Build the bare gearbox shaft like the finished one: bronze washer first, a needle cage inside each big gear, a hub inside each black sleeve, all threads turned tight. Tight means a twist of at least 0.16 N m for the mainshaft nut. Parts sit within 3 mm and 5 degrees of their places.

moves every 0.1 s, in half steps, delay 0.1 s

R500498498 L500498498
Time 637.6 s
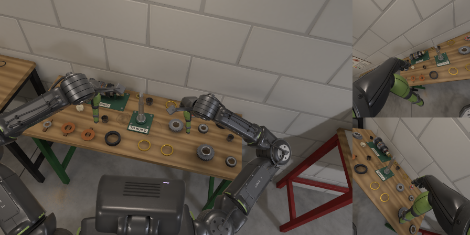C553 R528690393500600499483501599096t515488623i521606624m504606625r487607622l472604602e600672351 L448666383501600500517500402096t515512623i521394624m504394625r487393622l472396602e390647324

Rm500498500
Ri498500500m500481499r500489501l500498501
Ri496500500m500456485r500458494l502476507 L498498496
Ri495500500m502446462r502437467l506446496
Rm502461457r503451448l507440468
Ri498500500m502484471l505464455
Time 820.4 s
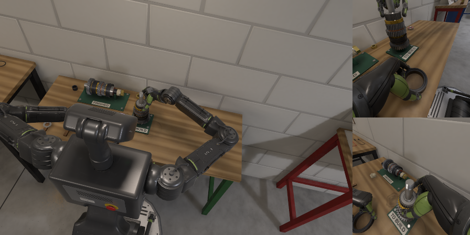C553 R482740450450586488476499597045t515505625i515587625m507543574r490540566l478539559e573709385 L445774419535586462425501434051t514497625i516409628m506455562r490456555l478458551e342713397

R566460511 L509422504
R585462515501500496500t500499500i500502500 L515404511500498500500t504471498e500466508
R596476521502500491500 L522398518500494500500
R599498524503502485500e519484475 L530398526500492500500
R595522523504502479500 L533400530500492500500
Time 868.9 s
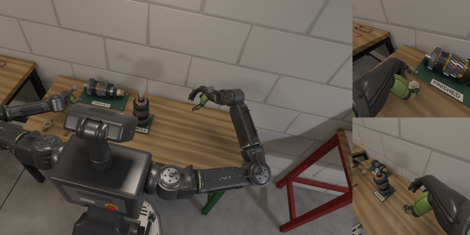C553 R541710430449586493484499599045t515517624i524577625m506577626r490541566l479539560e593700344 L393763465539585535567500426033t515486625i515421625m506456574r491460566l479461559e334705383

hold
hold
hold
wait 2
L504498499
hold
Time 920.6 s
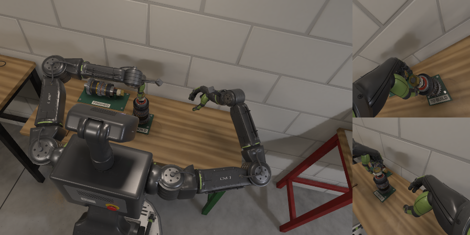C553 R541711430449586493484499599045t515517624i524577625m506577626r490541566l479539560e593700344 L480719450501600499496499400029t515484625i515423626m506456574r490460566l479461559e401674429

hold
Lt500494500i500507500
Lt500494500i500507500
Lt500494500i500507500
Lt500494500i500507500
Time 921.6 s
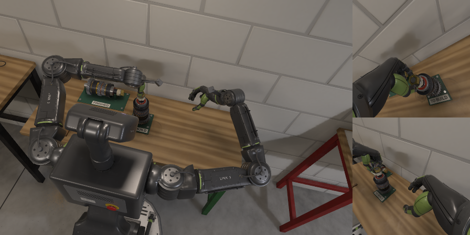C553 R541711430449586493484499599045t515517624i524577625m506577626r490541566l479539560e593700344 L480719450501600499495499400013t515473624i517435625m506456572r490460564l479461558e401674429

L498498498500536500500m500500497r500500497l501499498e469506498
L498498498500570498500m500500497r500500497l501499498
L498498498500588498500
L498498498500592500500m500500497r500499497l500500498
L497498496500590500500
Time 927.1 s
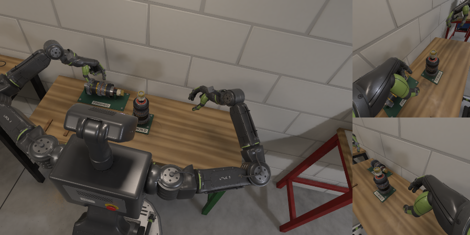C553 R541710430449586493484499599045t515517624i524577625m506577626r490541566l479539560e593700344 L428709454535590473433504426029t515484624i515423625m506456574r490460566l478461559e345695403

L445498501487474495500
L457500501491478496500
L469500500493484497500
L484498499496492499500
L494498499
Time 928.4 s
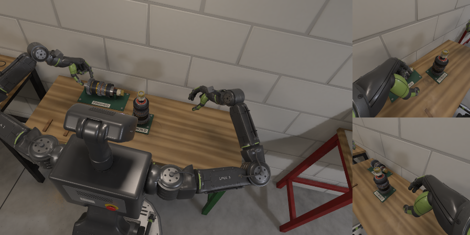C553 R541710430449586493484499599045t515517624i524577625m506577626r490541566l479539560e593700344 L417709455545585473450499414029t515484624i515423625m506456574r490460566l478461559e338697393

hold
hold
hold
hold
hold
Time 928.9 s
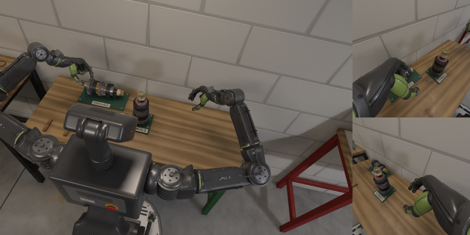C553 R541710430449586493484499599045t515517624i524577625m506577626r490541566l479539560e593700344 L417709455545585473450499414029t515484624i515423625m506456574r490460566l478461559e339697393

hold
hold
hold
hold
hold
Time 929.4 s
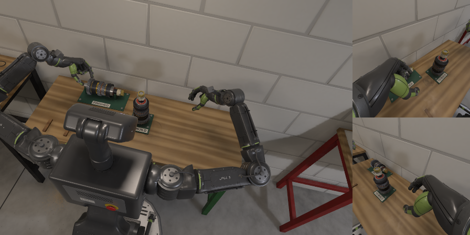C553 R541710430449586493484499599045t515517624i524577625m506577626r490541566l479539560e593700344 L417709455545585473450499414029t515484624i515423625m506456574r490460566l478461559e339697393

done
